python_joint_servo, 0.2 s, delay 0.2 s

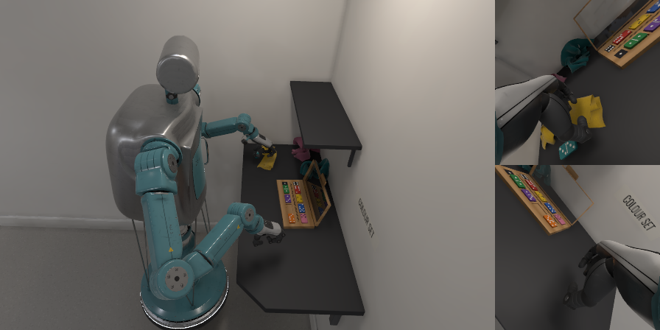R joints 25 57 -44 132 26 -69 47, 402 -216 73, 0 0 -100, 97 25 0, 23, tips 16 21 106, 16 73 108, 6 44 74. L joints -7 28 6 128 19 -77 19, 397 332 50, 0 0 -100, -99 -11 0, 19, tips 17 -23 107, 17 -71 108, 7 -43 74. Torso joints 309. Base. Camera 322 -902 961, 0 79 -61, 100 2 3
right.servo_j([0.428, 0.992, -0.775, 2.302, 0.446, -1.201, 0.820])
right.gripper.move(0.023)
right.move_thumb(0.016, 0.021, 0.106)
right.move_index(0.016, 0.073, 0.108)
right.move_middle(0.006, 0.044, 0.074)
left.servo_j([-0.118, 0.482, 0.103, 2.236, 0.324, -1.348, 0.330])
left.gripper.move(0.019)
left.move_thumb(0.017, -0.023, 0.107)
left.move_index(0.017, -0.071, 0.108)
left.move_middle(0.007, -0.043, 0.074)
torso.move(0.309)
base.move(0.000, 0.000, 0.000)

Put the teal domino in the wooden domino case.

right.servo_j([0.429, 0.992, -0.775, 2.302, 0.446, -1.202, 0.820])
left.servo_j([-0.267, 0.554, 0.290, 2.210, 0.487, -1.235, 0.251])
left.move_thumb(0.017, -0.022, 0.107)
left.move_index(0.017, -0.070, 0.108)
